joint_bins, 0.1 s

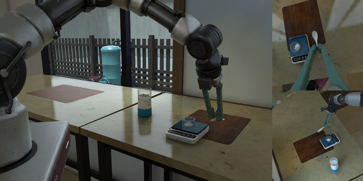R joints -56 57 -61 105 -89 -54 -94, 616 214 1019, 31 28 -91, 70 -71 1, 5. Torso joints 307. Camera 270 -488 1290, 12 96 -24, 99 -13 -2

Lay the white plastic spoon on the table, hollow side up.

133 131 136 136 156 126 104 1 127
